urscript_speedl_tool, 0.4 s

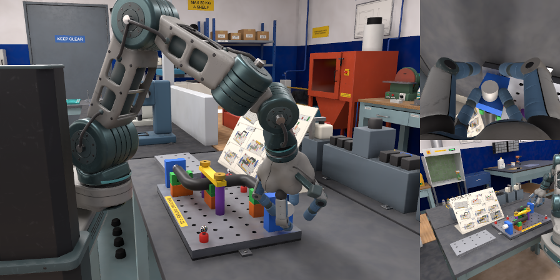R 170 313 693, 22 91 36, -91 5 42, 53, tips 0 -36 158, 34 0 157, 0 36 157, -36 0 157. Base. Camera 401, 0 22 98, 100 1 0

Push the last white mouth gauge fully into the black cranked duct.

speedl(in_tool([0.002, -0.002, 0.000, 0.00, 0.00, 0.00]), a=5)
rq_move(162)
set_thumb([0.000, -0.003, 0.000])
set_index([0.002, 0.000, -0.001])
set_middle([0.000, 0.003, 0.000])
set_ring([-0.001, 0.000, 0.000])
set_base([0.000, 0.000, 0.000])
